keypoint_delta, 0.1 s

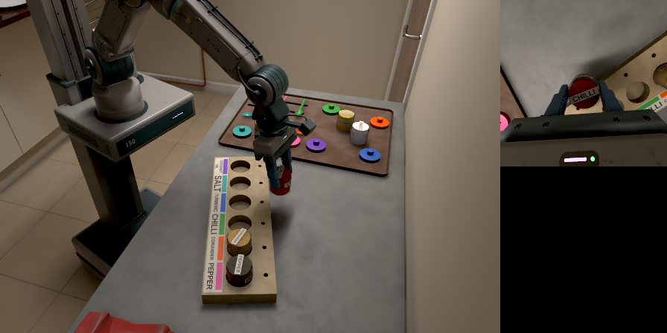R 68 577 673, 17 98 -10, -53 0 -85, 50. Base. Camera 679, 0 63 77, 100 1 0

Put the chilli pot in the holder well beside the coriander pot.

R450502454495499490504499508 B500500500
